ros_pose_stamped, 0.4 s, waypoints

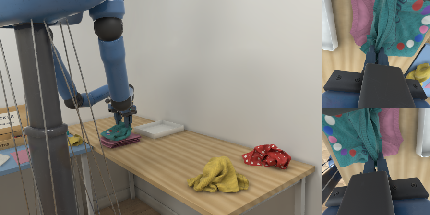R 497 83 914, 8 15 -98, 93 -38 2, 11. L 541 195 914, 1 -2 -100, -93 37 -2, 9. Base. Camera -849 -1041 1368, 82 53 -20, 53 -84 -7
right_pose: {position: {x: 0.4967, y: 0.0828, z: 0.9138}, orientation: {x: -0.826, y: -0.556, z: -0.077, w: 0.042}}
right_gripper: {position: 0.0105}
left_pose: {position: {x: 0.5413, y: 0.1946, z: 0.9141}, orientation: {x: 0.560, y: -0.828, z: 0.013, w: 0.001}}
left_gripper: {position: 0.0093}
base: {forward: 0.0000, left: 0.0000, turn_left: 0.000}

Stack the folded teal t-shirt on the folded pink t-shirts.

right_pose: {position: {x: 0.5036, y: 0.0813, z: 0.8838}, orientation: {x: -0.826, y: -0.557, z: -0.059, w: 0.068}}
right_gripper: {position: 0.0068}
left_pose: {position: {x: 0.5482, y: 0.1930, z: 0.8841}, orientation: {x: 0.560, y: -0.828, z: -0.014, w: 0.023}}
left_gripper: {position: 0.0058}
base: {forward: -0.0001, left: 0.0001, turn_left: 0.001}
